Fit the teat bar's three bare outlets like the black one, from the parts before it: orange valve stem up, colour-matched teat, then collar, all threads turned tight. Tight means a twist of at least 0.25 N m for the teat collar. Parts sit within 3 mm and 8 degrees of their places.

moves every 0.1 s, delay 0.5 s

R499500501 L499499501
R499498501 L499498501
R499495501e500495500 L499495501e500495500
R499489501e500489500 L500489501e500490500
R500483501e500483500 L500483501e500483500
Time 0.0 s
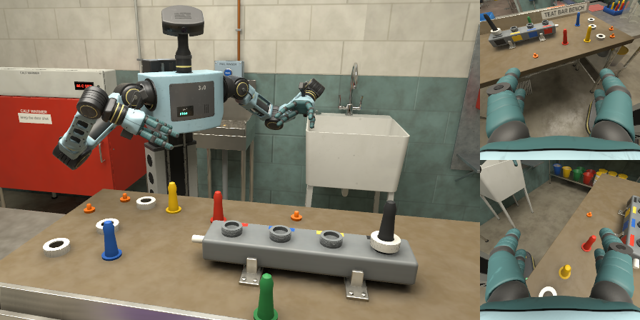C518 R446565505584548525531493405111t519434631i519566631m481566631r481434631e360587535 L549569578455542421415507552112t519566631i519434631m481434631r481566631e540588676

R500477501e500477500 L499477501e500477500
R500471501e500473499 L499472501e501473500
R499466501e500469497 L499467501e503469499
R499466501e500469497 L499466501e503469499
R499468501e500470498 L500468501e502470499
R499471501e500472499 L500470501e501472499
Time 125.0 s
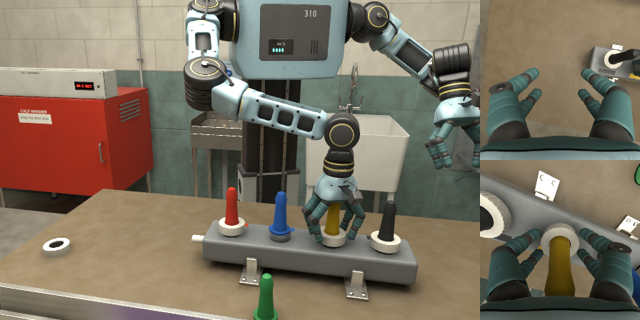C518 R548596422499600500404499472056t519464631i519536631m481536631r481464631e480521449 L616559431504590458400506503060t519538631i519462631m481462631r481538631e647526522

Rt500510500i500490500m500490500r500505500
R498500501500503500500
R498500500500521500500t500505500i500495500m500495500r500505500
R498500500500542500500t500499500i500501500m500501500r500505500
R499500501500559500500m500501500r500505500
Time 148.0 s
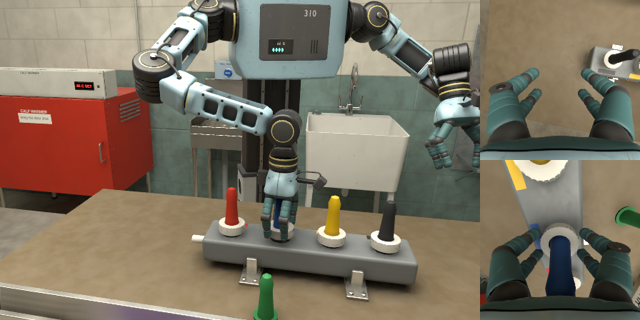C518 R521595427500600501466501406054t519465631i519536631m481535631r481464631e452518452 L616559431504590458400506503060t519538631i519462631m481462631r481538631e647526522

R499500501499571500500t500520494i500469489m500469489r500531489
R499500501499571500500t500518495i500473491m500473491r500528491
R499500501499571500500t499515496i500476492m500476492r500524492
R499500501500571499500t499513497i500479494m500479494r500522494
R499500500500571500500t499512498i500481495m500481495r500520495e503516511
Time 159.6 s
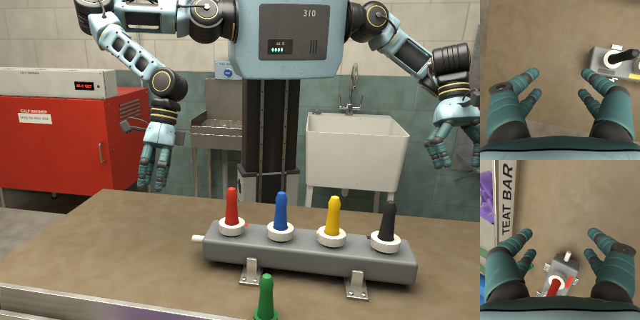C518 R447575438484593467484530594080t519452631i519548631m481548631r481452631e408482495 L616559431504590458400506503060t519538631i519462631m481462631r481538631e646526522

hold
hold
hold
hold
hold
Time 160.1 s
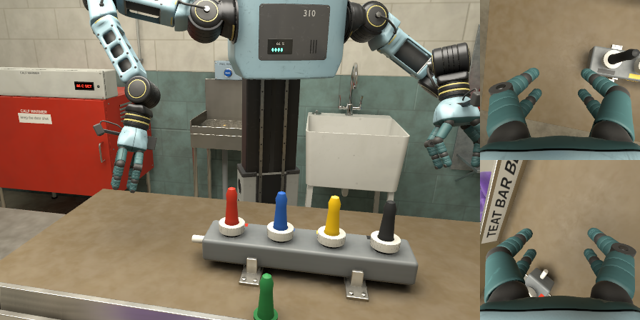C518 R430579446482591462464529588080t519452631i519548631m481548631r481452631e409469502 L616559431504590458400506503060t519538631i519462631m481462631r481538631e646526522

R502500501
hold
hold
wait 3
R500499501
hold
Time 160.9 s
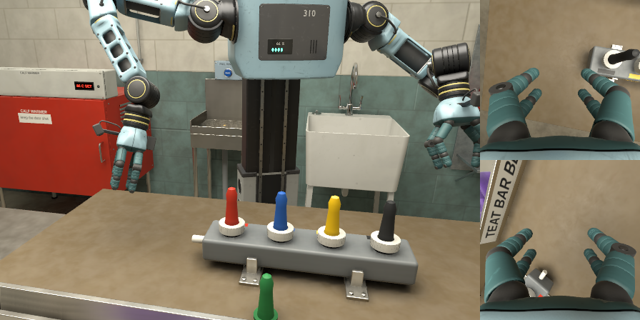C518 R430579446481591463464529589080t519452631i519548631m481548631r481452631e409469502 L616559431504590458400506503060t519538631i519462631m481462631r481538631e646526522

hold
hold
hold
hold
hold
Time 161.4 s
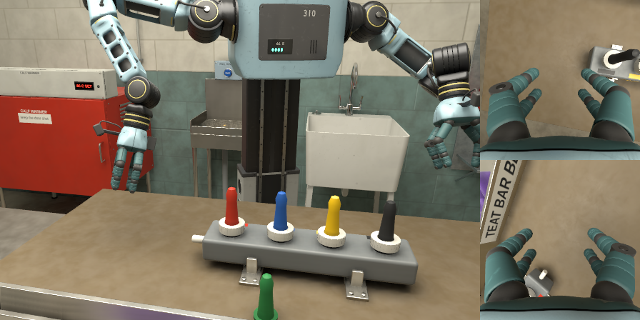C518 R430579446481591463464529589080t519452631i519548631m481548631r481452631e409469502 L616559431504590458400506503060t519538631i519462631m481462631r481538631e646526522

hold
hold
hold
hold
hold
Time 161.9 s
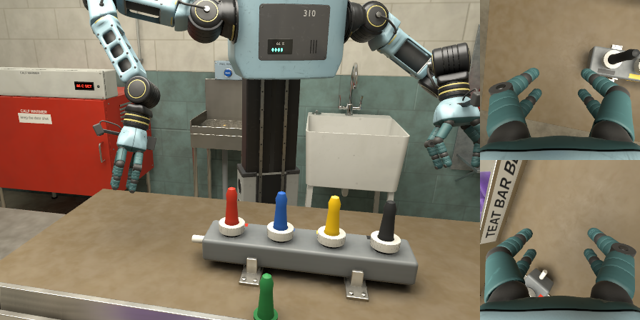C518 R430579446481591463464529589080t519452631i519548631m481548631r481452631e409469502 L616559431504590458400506503060t519538631i519462631m481462631r481538631e646526522

done
